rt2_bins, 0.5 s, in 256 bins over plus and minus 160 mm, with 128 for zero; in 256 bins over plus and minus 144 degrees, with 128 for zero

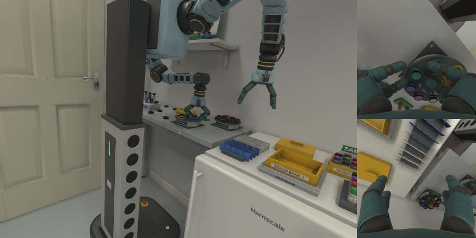R 276 -416 1051, 14 9 -99, -51 86 1, 112, tips 19 -66 131, 19 66 131, -19 66 131, -19 -66 131. L 266 -116 896, 6 5 -100, -64 77 0, 34, tips 19 25 110, 19 -25 109, -19 -24 109, -19 24 109. Base. Camera -474 -713 1130, 69 68 -25, 72 -69 11

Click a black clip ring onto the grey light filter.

0 128 128 128 128 128 128 0 128 128 128 128 128 128 128 128 128 128 128 128 159 196 149 129 127 128 179 128 128 128 128 128 128 128 128 128 128 128 128 128 128 128
